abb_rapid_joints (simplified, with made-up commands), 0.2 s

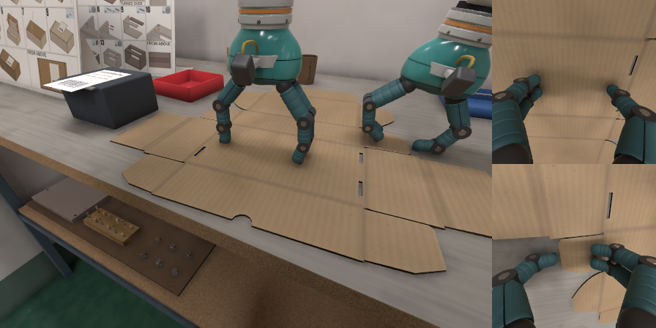R joints 95 66 -93 95 97 -57 -23, 523 -219 5, 7 16 -98, 34 92 17, 44, tips 0 -31 130, 12 30 131, -12 30 131. L joints 107 30 -95 81 97 -69 -39, 497 -8 18, 0 -1 -100, 35 94 -1, 100, tips 0 60 145, 12 -57 147, -12 -57 147. Torso joints 449. Base. Head 2 35. Camera 192 4 188, 82 3 -57, 4 -100 0
T_ROB_R: MoveAbsJ [94.9,65.8,-92.9,94.9,96.6,-57.5,-22.6], v10, fine, tool0;
T_ROB_R: g_MoveTo 43.8;
T_ROB_R: Set_thumb [0.0,-31.0,129.6];
T_ROB_R: Set_index [11.5,30.0,130.7];
T_ROB_R: Set_middle [-11.5,30.0,130.7];
T_ROB_L: MoveAbsJ [107.1,30.3,-95.0,80.9,97.5,-69.3,-39.5], v10, fine, tool0;
T_ROB_L: g_MoveTo 99.9;
T_ROB_L: Set_thumb [0.0,59.6,145.5];
T_ROB_L: Set_index [11.5,-57.4,146.7];
T_ROB_L: Set_middle [-11.5,-57.4,146.8];
Set_torso [448.5];
Set_base [0.0,0.0,0.0];
Set_head [2.0,34.7];

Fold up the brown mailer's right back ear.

T_ROB_R: MoveAbsJ [94.7,65.4,-92.8,94.3,96.5,-57.3,-22.7], v40, fine, tool0;
T_ROB_R: g_MoveTo 44.2;
T_ROB_R: Set_thumb [0.0,-31.8,130.3];
T_ROB_R: Set_index [11.5,29.6,130.2];
T_ROB_R: Set_middle [-11.5,29.6,130.2];
T_ROB_L: MoveAbsJ [106.3,29.3,-95.4,79.3,97.3,-69.2,-39.7], v60, fine, tool0;
T_ROB_L: g_MoveTo 100.1;
T_ROB_L: Set_thumb [0.0,59.3,146.0];
T_ROB_L: Set_index [11.5,-58.1,147.0];
T_ROB_L: Set_middle [-11.5,-58.1,147.0];
Set_torso [447.4];
Set_base [0.1,0.0,0.0];
